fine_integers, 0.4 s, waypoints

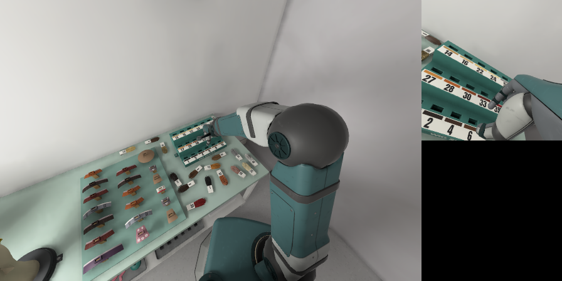R 494 327 124, -4 8 -100, 88 48 0, 18, tips 15 24 125, 15 71 125, 6 43 73. Base. Head 13 50. Camera 15 191 715, 63 15 -77, 23 -97 0
49448,32651,12385,-15710,-26358,-689,1819,1511,2384,12457,1536,7094,12503,629,4312,7345,0,0,0,2326,8727

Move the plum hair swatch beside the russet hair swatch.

64409,38489,13701,-15471,-27183,-287,1934,1504,2229,12456,1519,7116,12500,621,4332,7400,2,0,1,2335,8729
